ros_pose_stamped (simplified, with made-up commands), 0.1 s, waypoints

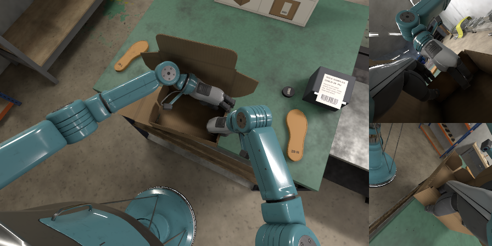R 517 -139 23, 12 -21 -97, -11 97 -22, 5, tips 15 47 123, 21 66 124, 5 67 123. L 580 -102 84, 15 -39 -91, -10 91 -40, 28, tips 15 -26 124, 21 -70 126, 4 -69 126. Base. Camera 309 -160 707, 26 22 -94, 45 -89 -8
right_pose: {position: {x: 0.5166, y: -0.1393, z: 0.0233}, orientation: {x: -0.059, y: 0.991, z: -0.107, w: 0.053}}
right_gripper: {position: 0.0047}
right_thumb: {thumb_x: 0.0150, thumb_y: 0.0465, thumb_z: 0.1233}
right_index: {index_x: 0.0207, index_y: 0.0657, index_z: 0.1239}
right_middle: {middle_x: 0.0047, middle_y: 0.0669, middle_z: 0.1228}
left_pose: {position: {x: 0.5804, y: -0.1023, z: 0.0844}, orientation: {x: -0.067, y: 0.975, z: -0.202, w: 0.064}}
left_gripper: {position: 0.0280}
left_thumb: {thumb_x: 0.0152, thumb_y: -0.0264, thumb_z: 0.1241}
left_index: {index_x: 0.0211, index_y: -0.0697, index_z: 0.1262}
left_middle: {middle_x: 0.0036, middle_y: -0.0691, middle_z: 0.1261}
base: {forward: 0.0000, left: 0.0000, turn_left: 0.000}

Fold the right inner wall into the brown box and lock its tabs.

right_pose: {position: {x: 0.5167, y: -0.1389, z: 0.0188}, orientation: {x: -0.061, y: 0.991, z: -0.109, w: 0.050}}
right_gripper: {position: 0.0000}
right_thumb: {thumb_x: 0.0149, thumb_y: 0.0565, thumb_z: 0.1193}
right_index: {index_x: 0.0207, index_y: 0.0588, index_z: 0.1219}
right_middle: {middle_x: 0.0046, middle_y: 0.0687, middle_z: 0.1237}
left_pose: {position: {x: 0.5803, y: -0.0931, z: 0.0694}, orientation: {x: -0.069, y: 0.979, z: -0.185, w: 0.058}}
left_gripper: {position: 0.0136}
left_thumb: {thumb_x: 0.0153, thumb_y: -0.0265, thumb_z: 0.1241}
left_index: {index_x: 0.0211, index_y: -0.0607, index_z: 0.1242}
left_middle: {middle_x: 0.0036, middle_y: -0.0622, middle_z: 0.1249}
base: {forward: -0.0004, left: -0.0005, turn_left: 0.001}
